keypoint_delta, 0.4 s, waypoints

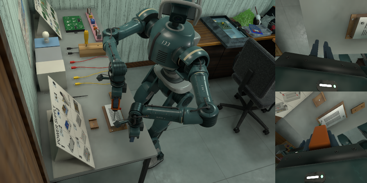R 1 909 828, 0 100 -1, -2 1 100, 42. L 95 1031 702, -1 100 -1, -6 0 100, 18. Base. Camera 1129, 9 70 70, 99 -12 0

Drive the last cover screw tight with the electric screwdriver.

R499522501500499514501499487 L500500501500501499501501499 B500501500
